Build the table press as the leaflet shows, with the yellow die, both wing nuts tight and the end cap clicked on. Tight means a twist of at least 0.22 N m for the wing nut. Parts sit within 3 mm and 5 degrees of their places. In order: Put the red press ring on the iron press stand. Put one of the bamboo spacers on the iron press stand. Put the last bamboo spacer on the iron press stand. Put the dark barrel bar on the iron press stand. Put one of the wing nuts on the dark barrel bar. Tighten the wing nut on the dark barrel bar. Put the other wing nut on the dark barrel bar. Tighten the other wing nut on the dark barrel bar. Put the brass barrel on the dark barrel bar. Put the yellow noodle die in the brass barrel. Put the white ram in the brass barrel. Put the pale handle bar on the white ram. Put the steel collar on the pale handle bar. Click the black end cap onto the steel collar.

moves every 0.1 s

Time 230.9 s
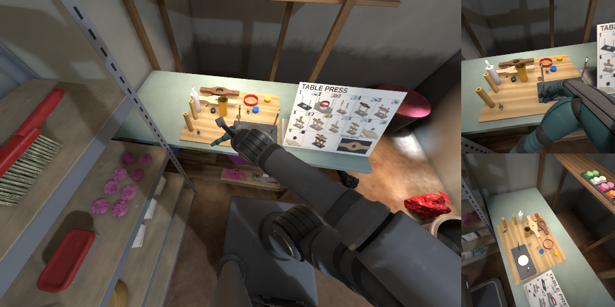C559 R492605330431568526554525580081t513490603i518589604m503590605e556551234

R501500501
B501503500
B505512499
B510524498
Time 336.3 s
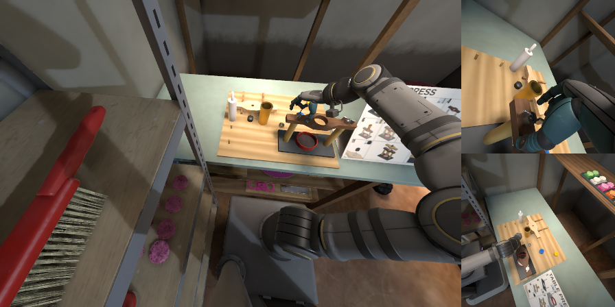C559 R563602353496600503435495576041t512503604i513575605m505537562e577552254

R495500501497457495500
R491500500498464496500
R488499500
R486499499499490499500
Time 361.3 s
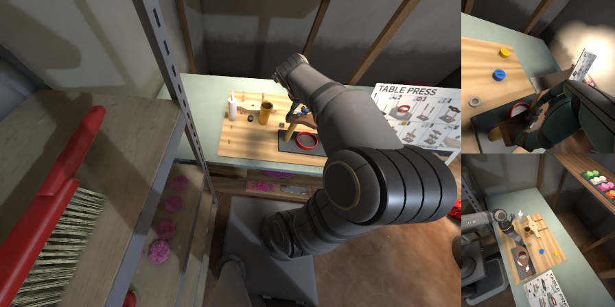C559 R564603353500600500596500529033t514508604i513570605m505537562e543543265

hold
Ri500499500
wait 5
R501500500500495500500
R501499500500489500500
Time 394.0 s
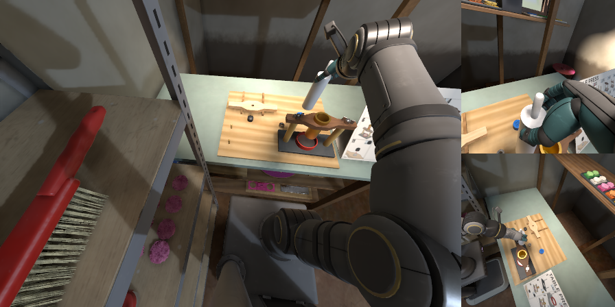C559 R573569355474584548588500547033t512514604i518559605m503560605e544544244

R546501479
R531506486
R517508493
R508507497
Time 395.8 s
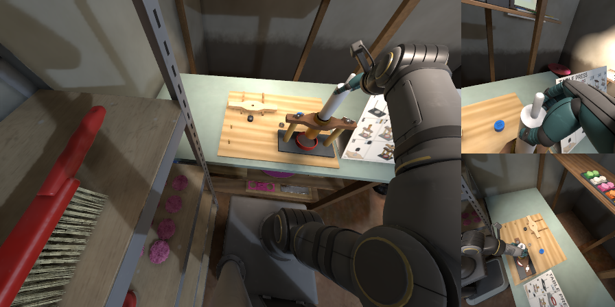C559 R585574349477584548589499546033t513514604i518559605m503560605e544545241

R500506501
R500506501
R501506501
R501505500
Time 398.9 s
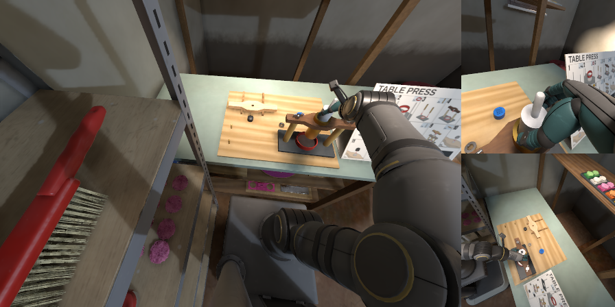C559 R585595349476584548589499546051t513506605i518570606m503570605e545545242

Rt500484499i499515500m500518500
Rt500490499i499510499
Ri500506499
Ri500503499
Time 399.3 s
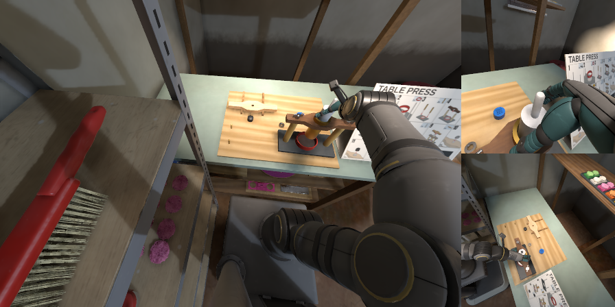C559 R585595349476584548589499546081t513491604i518587605m503587605e545545242

hold
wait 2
R502498497
R504494490
R504487484
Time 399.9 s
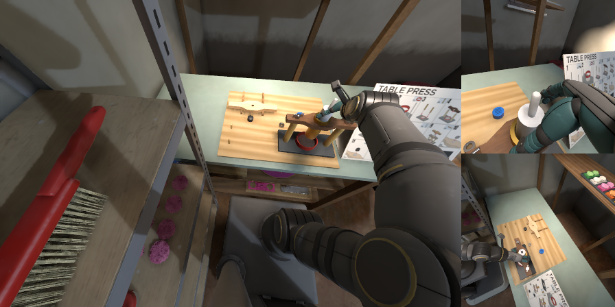C559 R586594348476584548589499546081t513491604i518587605m503588605e545545240

R503480482500498500500
R497473491500495500500
R487467508499491500500
R477461525499486500500
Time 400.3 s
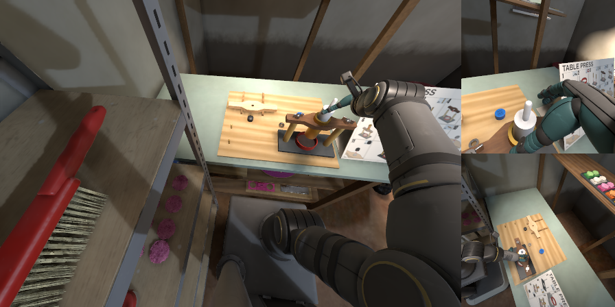C559 R584585346473584546586499552081t513491604i518587605m503588605e545547236

R469457537499483500500
R463457544500479500500
R458462550500475500500
R455471554500472500500
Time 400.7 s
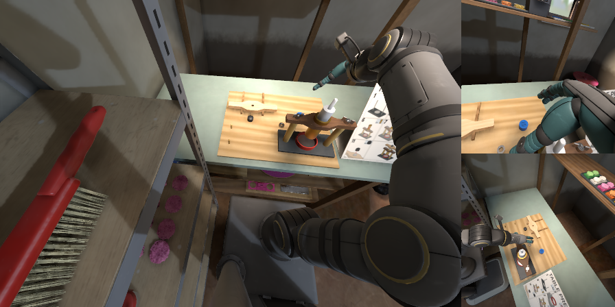C559 R571571360462585537570500571081t513491604i518587605m503588605e549544246

R452481557500469500500
R451494558500468500500
R451508558501468500500
R456525553501472500500
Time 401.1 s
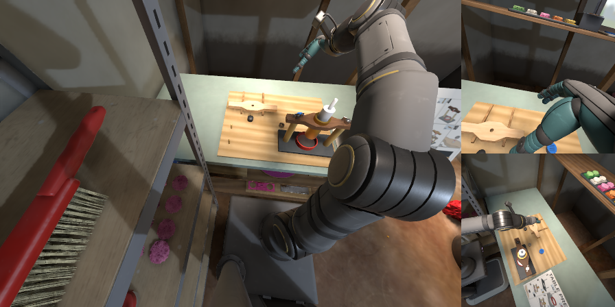C559 R554570379452585520540500592081t513491604i518587605m503588605e545544268

R462542546501477501500
R470556537501484501500
R477566529501490501500
R481570524500494501500
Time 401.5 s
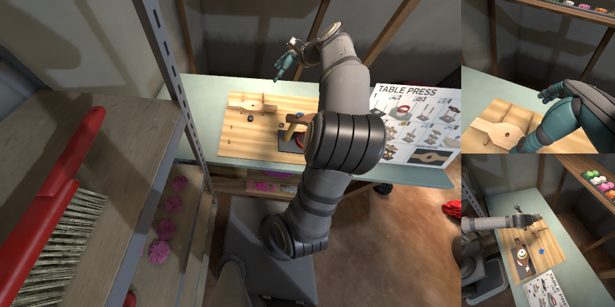C559 R544588391449585511522500598081t513491604i518587605m503588605e542548283

R483572521500495500500
R483572521500496500500
R483572520500496500500
R483570520500496500500e496523532
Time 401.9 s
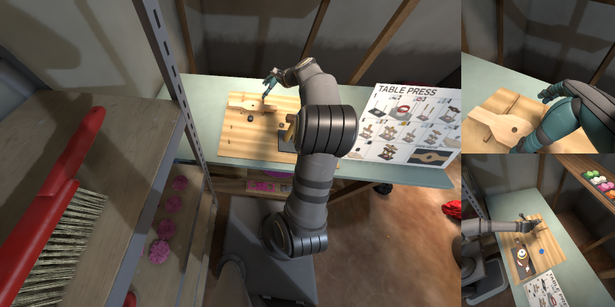C559 R538612398448585508516500599081t513491604i518587605m503588605e541553293

R485566519500496500500e497525532
R487556516e498524528
R490542511500498500500e500518520
R494526507e500512513
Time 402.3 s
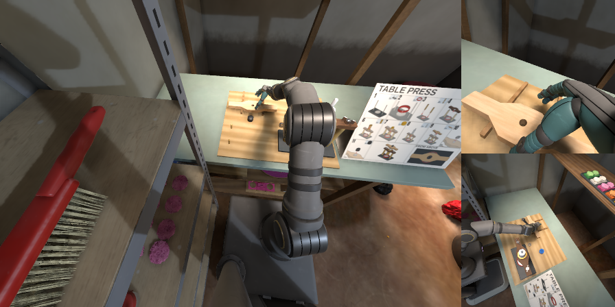C559 R533630403448585506513501599081t513491604i518587605m503588605e540561302

hold
hold
R500501500
hold
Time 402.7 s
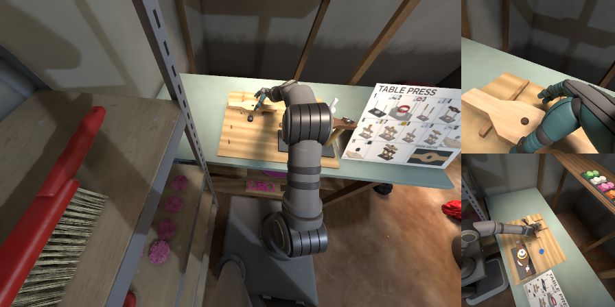C559 R533633403448585506513500599081t513491604i518587605m503588605e540563304

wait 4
R501499499
hold
hold
hold
R497506502501499501500
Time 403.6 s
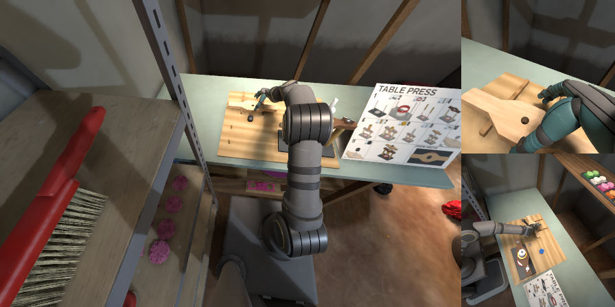C559 R533633403448585506513500599081t513491604i518587605m503588605e540562304

R494513503
R492518504
R493517504
R496511502
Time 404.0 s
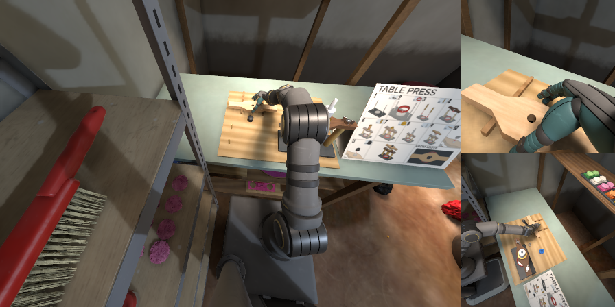C559 R530638404447585506512500599081t513491604i518587605m503588605e541565306

hold
R500501500
hold
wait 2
Rt500503501i500493501m500495500
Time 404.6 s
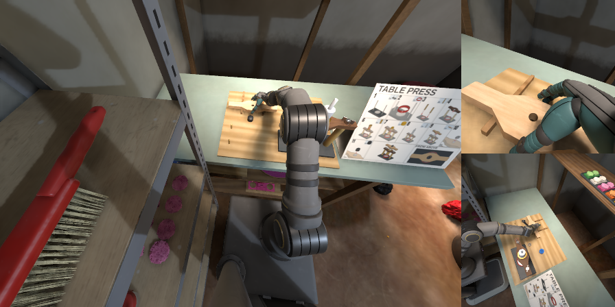C559 R530639405447585507512500599081t513491604i518587605m503588605e541565307

hold
Rt500504501
Rt500505500i500496500m500495500
Ri500496500m500495500
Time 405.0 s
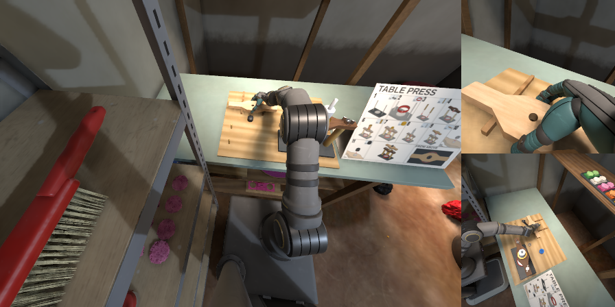C559 R530639405447585507512500599071t513496605i518579606m503581605e541565307

Rt500504500m500495500
Rt500499500i500501500m500495500
Rm500495500
Rt500504501i500499500m500499500
Rt500514501i500492500m500497500
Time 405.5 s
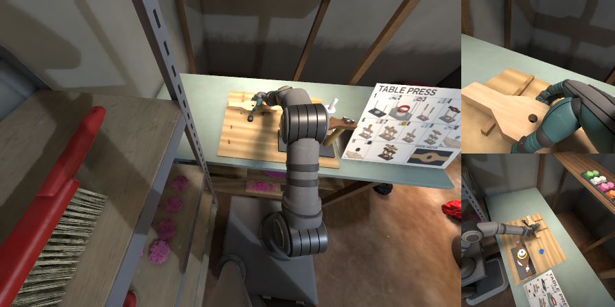C559 R530639405447585507512500599069t513496605i518579606m503576605e541565307

Rt501522500i500487500m500495499
Rt501523500i500486500m500492499
R501495500t501522499i500486500m500490499
R501487499i500485500
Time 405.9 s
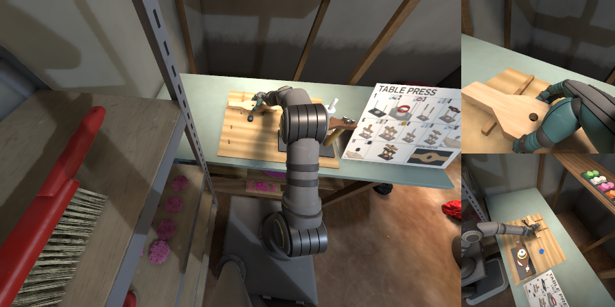C559 R530639405447585507512500599064t513500605i518577605m503577605e541565307

R503475497
R508462492
R514451487
R519440482
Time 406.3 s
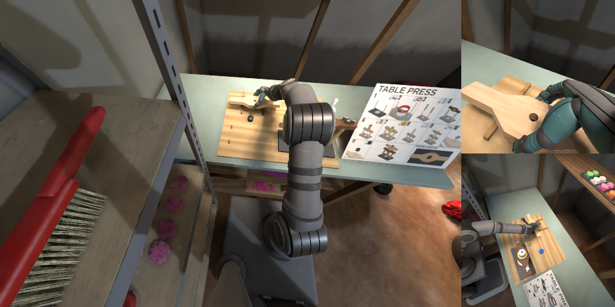C559 R532628402447585507512500599065t513499605i518576606m503577605e541561302

R522434479
R524431477
R525431476
R527432474
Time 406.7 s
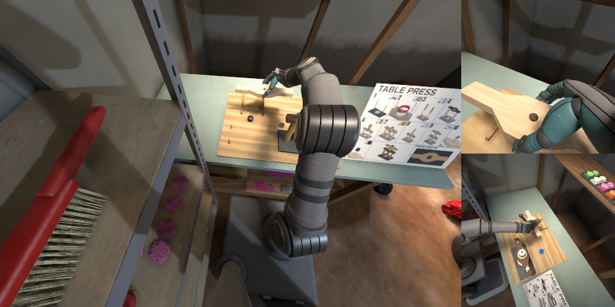C559 R539606395447585507512499599065t513499605i518576606m503577605e542553292

R531436471
R536442466500501500500
R542452460
R547463454
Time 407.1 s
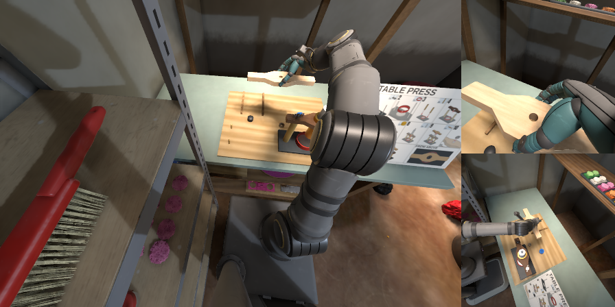C559 R550586384447585507513499599065t513499605i518576606m503577605e545548282

R551472451
R553479449500501500500
R554483448
R554484447
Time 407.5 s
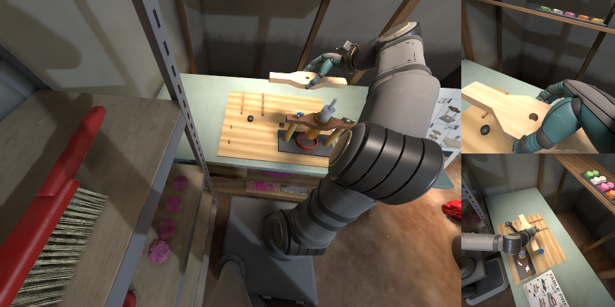C559 R568578368447585508514499599065t513499605i518576606m503577605e548545272

R551485451
R545487457
R535493467
R523501479
